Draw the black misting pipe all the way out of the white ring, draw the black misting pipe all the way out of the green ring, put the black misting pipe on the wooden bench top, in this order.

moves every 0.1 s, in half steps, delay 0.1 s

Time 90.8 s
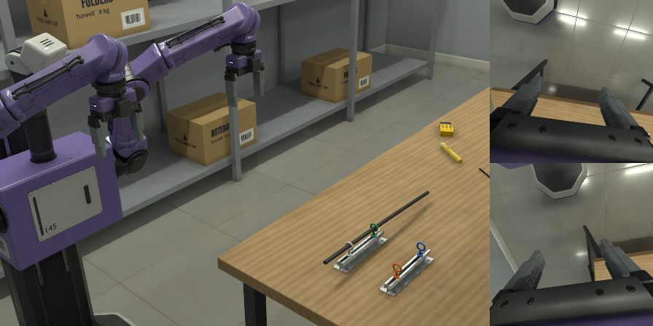C526 R425633554500600500568499573094e353615530 L497635628500600500568500573094e422613610

hold
B500500504
B501500514
B503500529
R501500503 L501500503 B504500544
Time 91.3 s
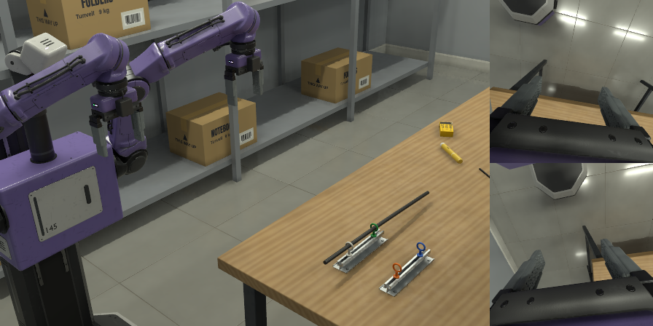C526 R426634555501600500568499574094e354615530 L497635630500600500567500574094e422613611

Re507506492 L501502504 B505500557
B506500567
B508500574
R502500501 L499500502 B508500579
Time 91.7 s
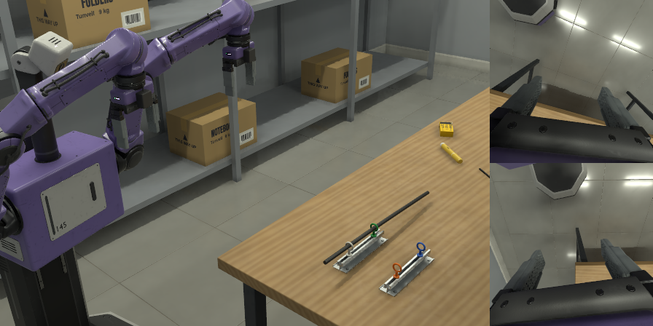C526 R435633567500600501554499584094e367615529 L493635653500600500554500584094e422613620

B508501581
B507501579
B507500574
L498498499 B506500566
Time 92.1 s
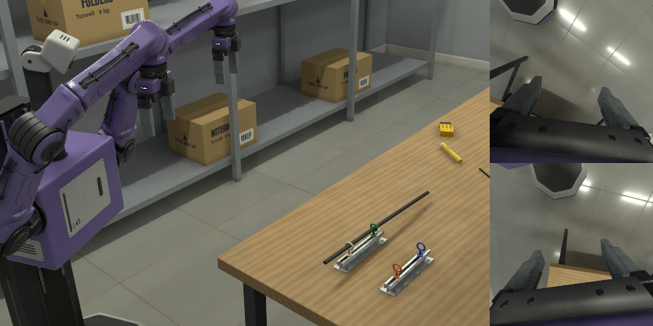C526 R445634585500600500534499594094e387616532 L481635682500600500534500594094e420613633

B505500556
R499500497 B504500544
L501498498 B503500530
B502500515
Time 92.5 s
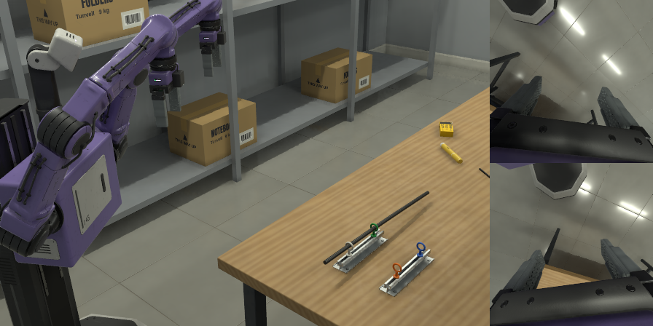C526 R448634596500600500521500598094e400616538 L471635697500600500521500598094e417613642

R499500496e489494501 L504500495 B506500501
B516500492
B531500487
B544499483
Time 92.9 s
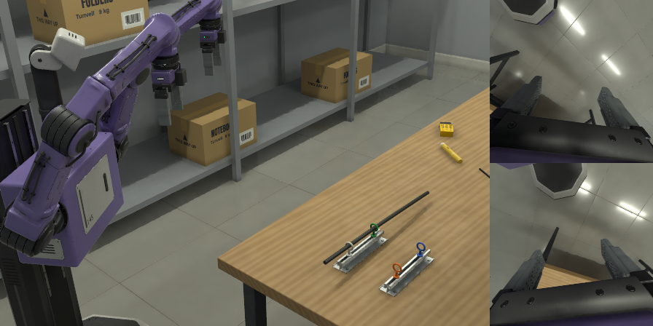C526 R451633597501600500519499598094e403615538 L473635698501600500519500598094e419613643

B555499479
Re507504498 B562499477
B566499477
B567499474
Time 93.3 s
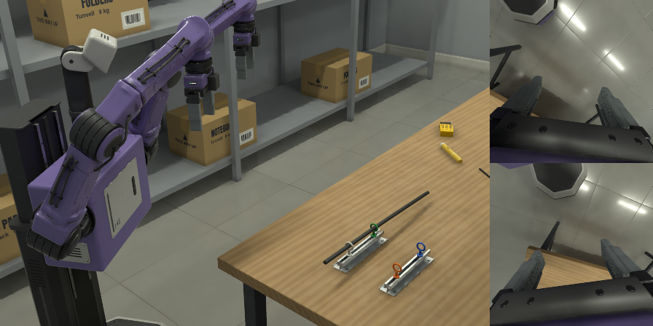C526 R473634586500600501525499597094e419615531 L501635686500600500525500597094e441613635

R501500498 B564499475
B557499478
B546499482
Re494496505 L493496502 B534499486
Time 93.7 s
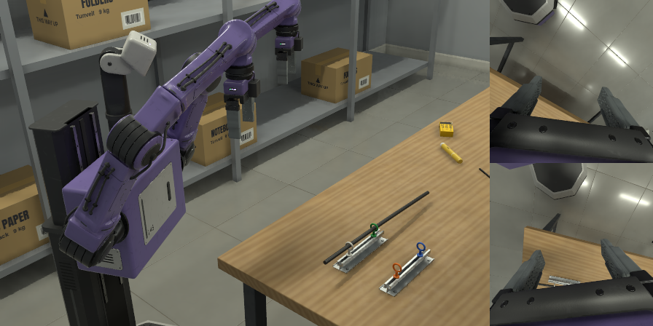C526 R497634573500600501531499595094e440615522 L531636671500600500531500595094e468613625

R492496504 B520500493
B508500496
B501500491
B499500478
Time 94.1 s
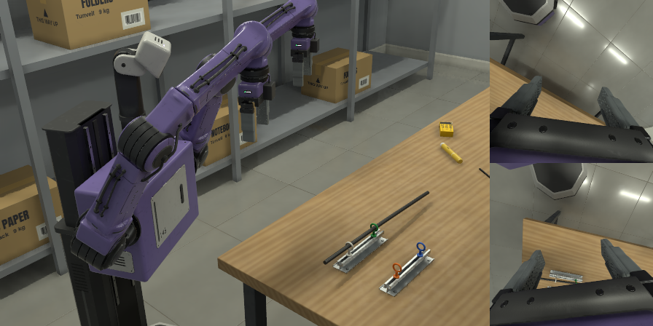C526 R503634569500600501533499594094e447615518 L540635666500600500533500594094e478613620

R499500497 B499500464
L502500492 B499500452
L502500494 B500500442
R499498497 B500500433
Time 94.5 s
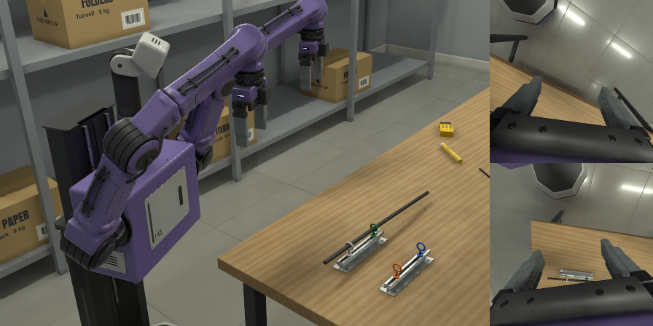C526 R500634561500600500543499590094e440615516 L547635653500600500543500590094e480613615

B500500425
L501500496 B500500420
R499500497 B500500417
B500500416
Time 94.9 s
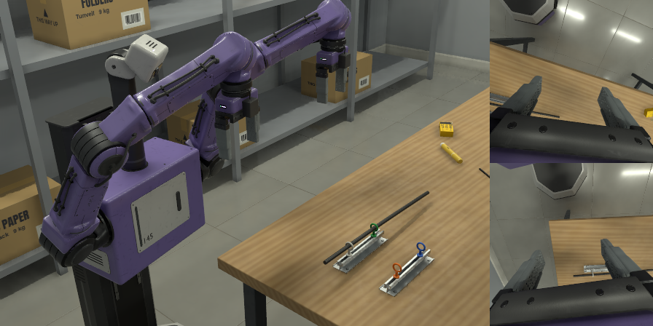C526 R492633543500600500561499579094e425615512 L557635624500600500561500579094e484613601

B500500417
B500500420
B500500425
B500500431
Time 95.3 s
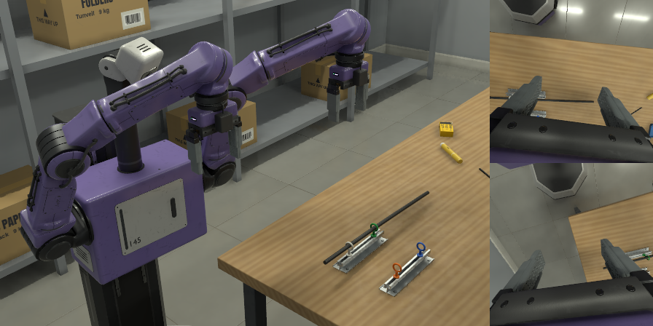C526 R480634526500600500577499563094e407615512 L562635590500600500577500564094e485613584

B500500440
L499500502 B500500451
B500500463
R501500503 L501500504 B500500475
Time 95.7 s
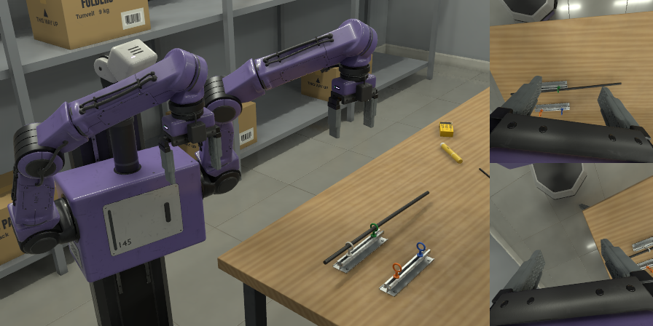C526 R469634517501600500586499550094e394615514 L560635567500600500586500550094e483613572

B500500487
R503500503 L503500505
L501500504
hold
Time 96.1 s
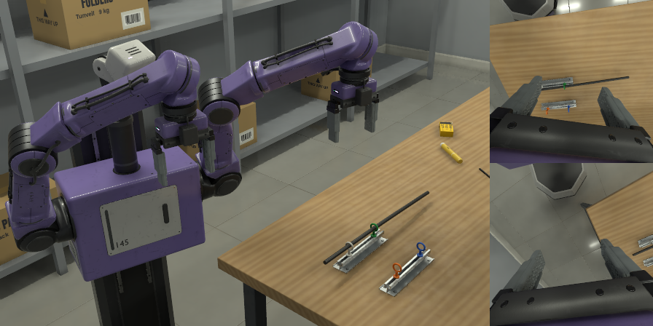C526 R467634515501600500588499547094e391615515 L559635562500600500588500547094e482613569

hold
hold
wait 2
L508510494500482500500
L517520486499460502500
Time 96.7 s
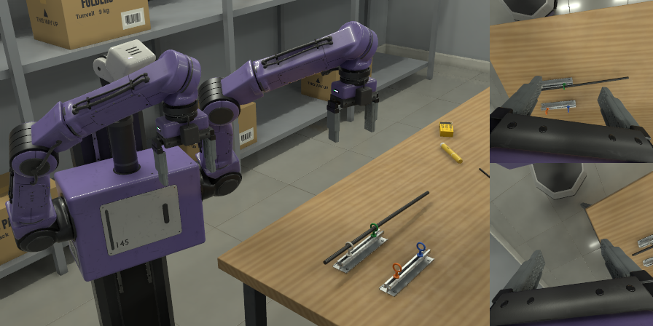C526 R467634515501600500588499547094e391615515 L559635563500600500588500547094e482613569

L531538474501430503500
L542552465501406504500e537520469
L550566461501392504500e541528462
L552576460501384504460e543532461
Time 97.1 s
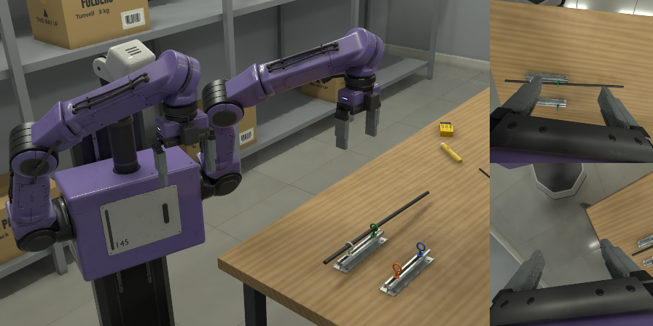C526 R467633515501600500588499547094e391615515 L562638560499600500576501565094e485615567

L550582459501382504460e540534460
L548586460501380504464e537536461
L545590464499380504500e533536462
L540592466499380502500e528538463
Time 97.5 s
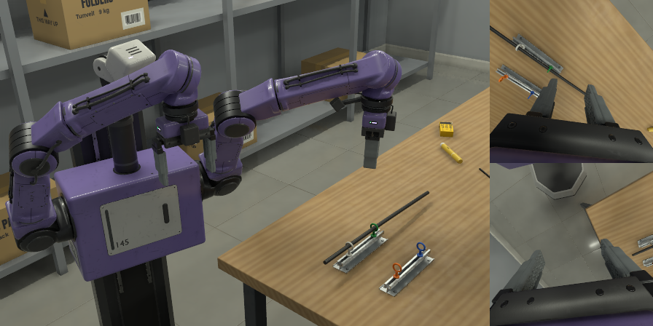C526 R467634515501600500588499547094e391615515 L570651554496600499520501598047e492619562

L534590473501380503500e521536465
L526584477501382504500e516532467
L520568483501398504500e512526474
L514552488499418502500
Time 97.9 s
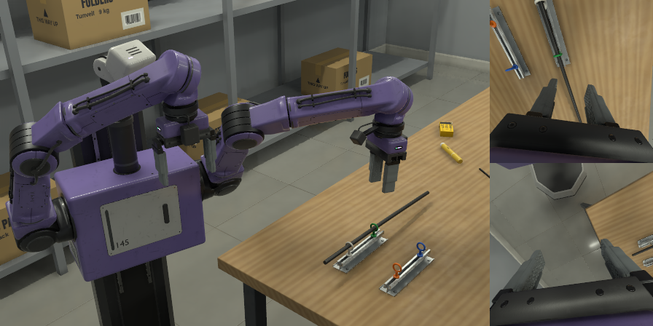C526 R467634515501600500588499547094e391615515 L575663550496600498466501594047e496625556

L508532494500446500500
L503516497500470500500
hold
hold
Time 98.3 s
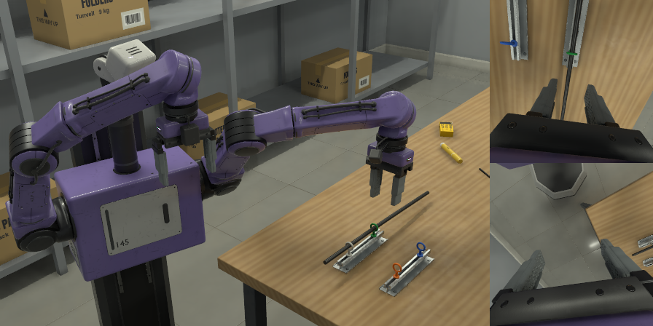C526 R467634515501600500588499547094e391615515 L578671548496600496430500572047e497627554

hold
hold
L503524499
L506548495
L508572494e502530473
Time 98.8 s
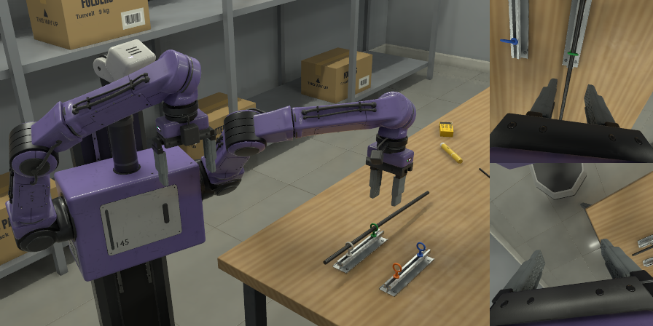C526 R467634515501600500588499547094e391615515 L578671548496600496428500569047e497627554

L508582494e501534469
L505570497e500530473
L502554501
L500532500
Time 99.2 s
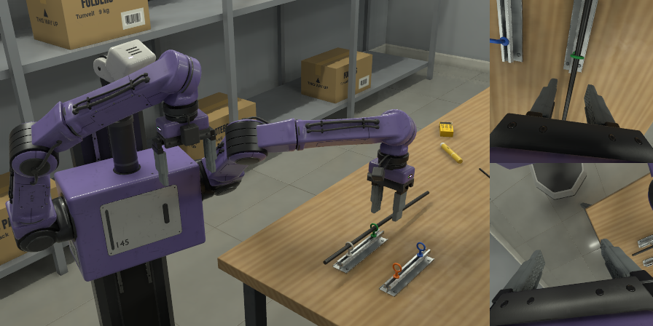C526 R467634515501600500588499547094e391615515 L579681547495600496428500569047e497632550

hold
hold
L500502500500500500460
L500500500500500500460
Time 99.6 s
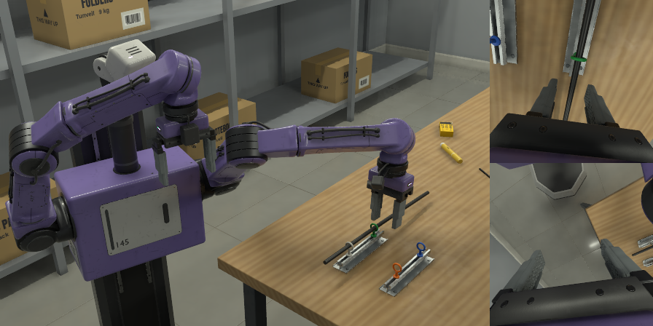C526 R467634515501600500588499547094e391615515 L579687547496600496428500569047e497633548

L500500500500500500460
L500500500500500500489
hold
hold
L514494517501498496500
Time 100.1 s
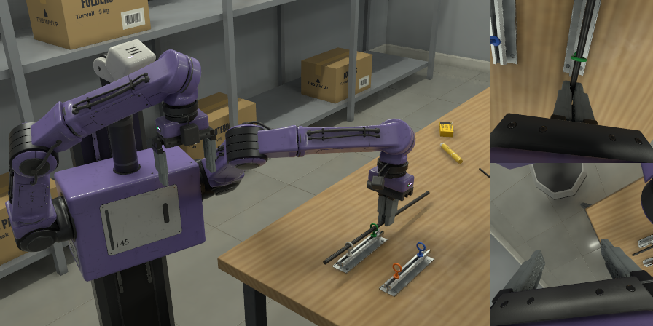C526 R467634515501600500588499547094e391615515 L579687547496600496428500570008e497633548

L533490535504498493500
L562488565507498492500e547506517
L585488589507500492500e573508529
L601492607e593510543
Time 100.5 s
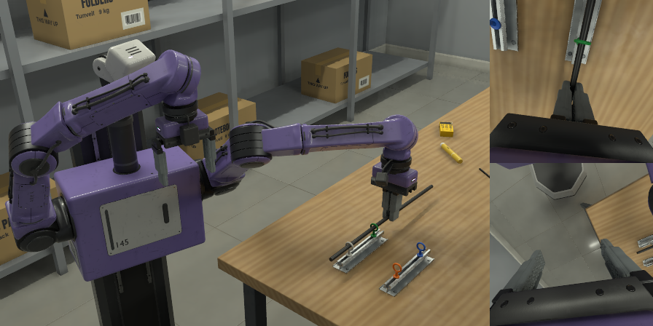C526 R467634515501600500588499547094e391615515 L584686552498600498428500569008e500633549

L608496613503500497500e606512558
L609498615e610514572
L611500616e612520585
L611500616e612526597
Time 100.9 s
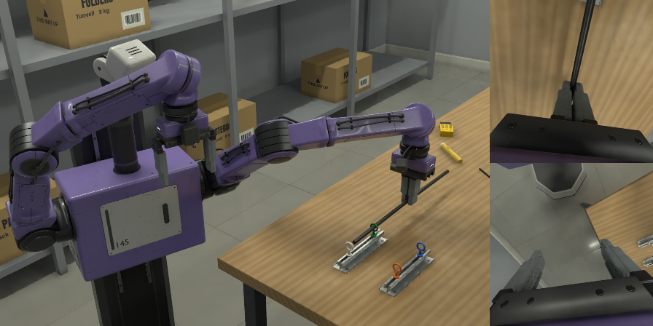C526 R467634515501600500588499547094e391615515 L598685566499600499428500569008e515635557

L609502615e609534609
L595506600e593538604
L575512582
L549512553
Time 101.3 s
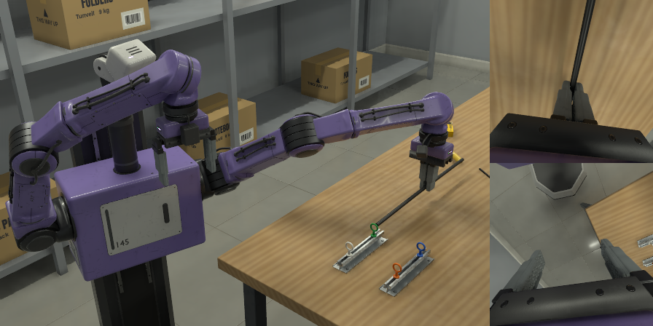C526 R467634516501600500588499547094e391615515 L615685585499600499428500569008e531639573

hold
L512502510
hold
hold
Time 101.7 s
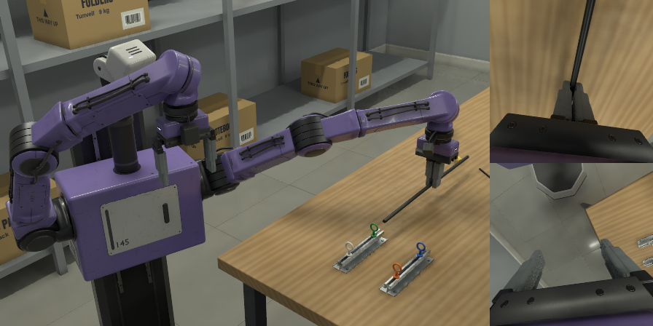C526 R467634515501600500588499547094e391615515 L620687590500600500428500569008e537643580

hold
L505514504
L508526507
L510540507
L508544507
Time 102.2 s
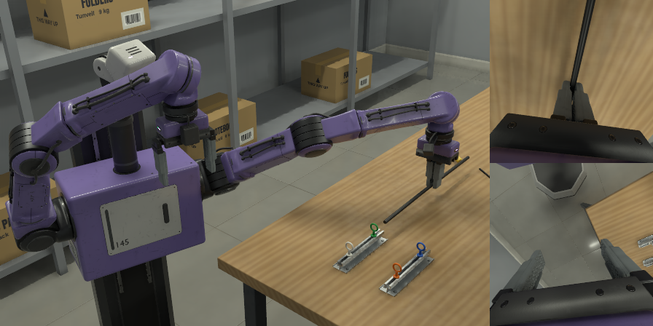C526 R467634515501600500588499547094e391615515 L620688590500600500428500569008e538643581

L505540504
L502530501
hold
hold
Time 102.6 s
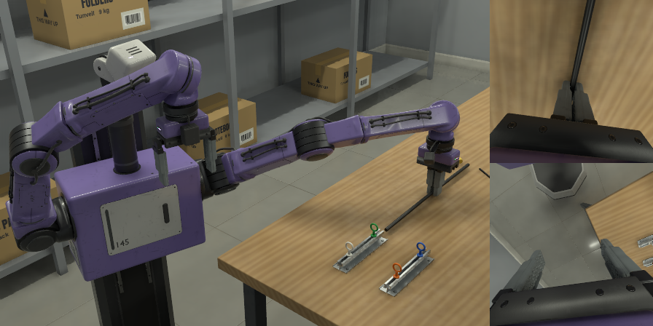C526 R467634515501600500588499547094e391615515 L621694591500600500428500569008e539646580

hold
hold
hold
L500500500502500501539
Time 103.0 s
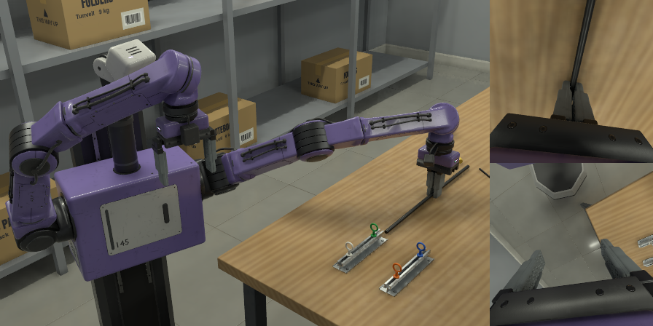C526 R467634515501600500588499547094e391615515 L621695591500600500428500569008e538646579

hold
hold
hold
L497486501
L497462501
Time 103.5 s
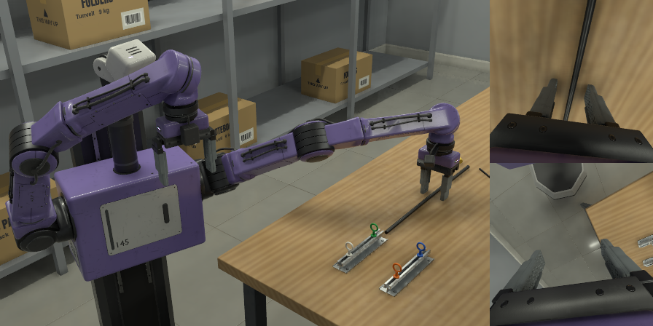C526 R467634515501600500588499547094e391615515 L622695591500600500428500569047e539646579

L495426503
L487390507
L474368515e488458540
L459358525e477448535
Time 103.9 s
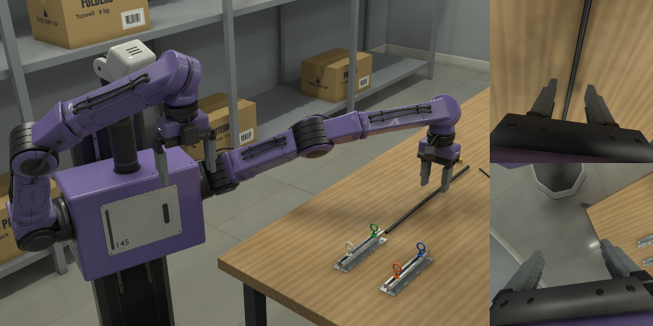C526 R467634515500600500588499547094e391615515 L621687591500600500428500569047e538643583

L451370531e470446524
L449394530e466448517
L459426525500500500500
L474458517
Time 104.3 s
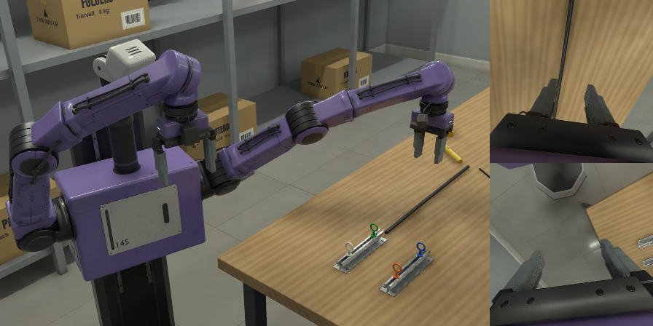C526 R467634515501600500588499547094e391615515 L615667595500600500428500569047e535636587

hold
hold
hold
hold
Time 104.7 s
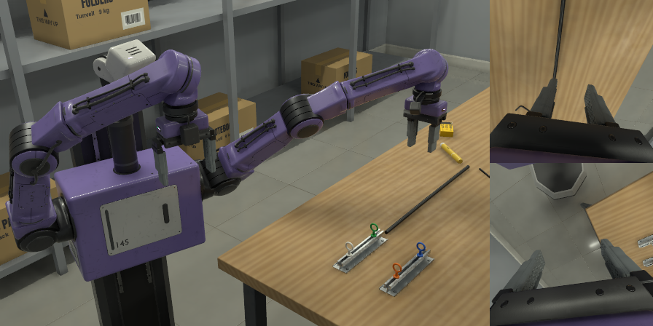C526 R467634515501600500588499547094e391615515 L612662597500600500428500569047e532632588

hold
hold
hold
hold
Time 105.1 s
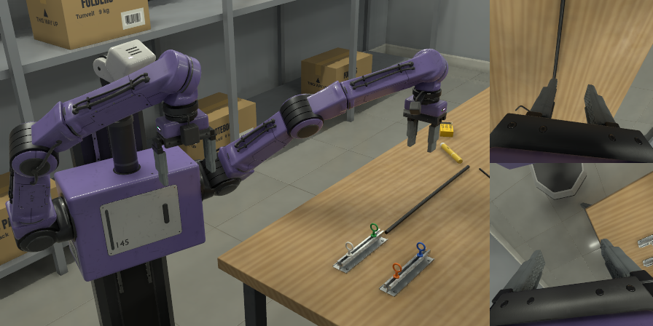C526 R467634515501600500588499547094e391615515 L612662597500600500428500569047e532632588

hold
hold
hold
hold
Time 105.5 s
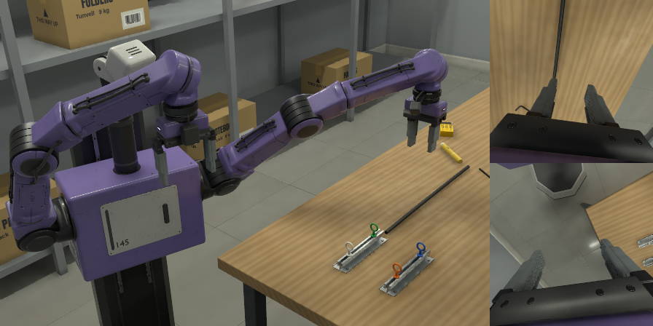C526 R467634515501600500588499547094e391615515 L612662597500600500428500569047e532632588

done
